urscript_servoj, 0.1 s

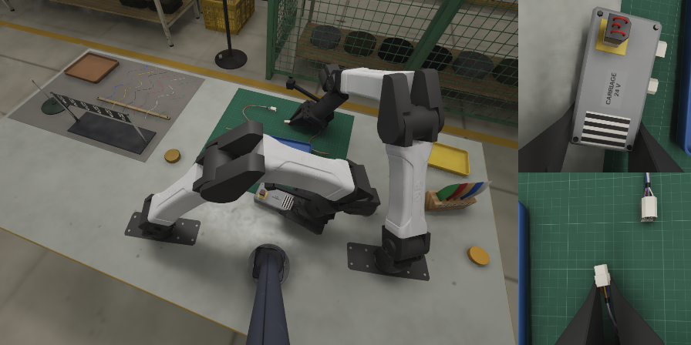R joints 20 44 79 46 63 114, 490 -21 14, 1 48 -88, 100 -2 0, 13. L joints 80 44 74 78 102 -24, 173 -28 15, 16 30 -94, 96 -28 7, 56. Camera -93 10 627, 50 7 -86, 14 -99 0
servoj([0.3550, 0.7611, 1.3713, 0.8107, 1.1054, 1.9879]) # right
rq_move(212) # right
servoj([1.3950, 0.7647, 1.2974, 1.3602, 1.7853, -0.4193]) # left
rq_move(66) # left

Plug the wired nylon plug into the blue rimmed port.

servoj([0.3551, 0.7567, 1.3706, 0.8195, 1.1054, 1.9871]) # right
rq_move(246) # right
servoj([1.3950, 0.7609, 1.3020, 1.3595, 1.7854, -0.4193]) # left
rq_move(100) # left
